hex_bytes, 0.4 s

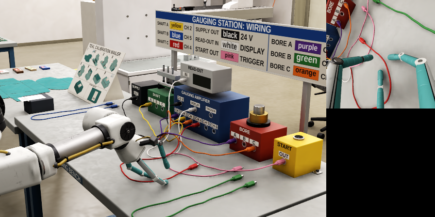R -8 577 1266, 52 71 48, -51 71 -49, 43, tips 0 -28 199, 24 13 199, -24 13 199. Base. Camera 1447, 0 28 96, 100 1 0

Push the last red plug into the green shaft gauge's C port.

7FB75F766800800800BF8800800800800800800800800800800800800
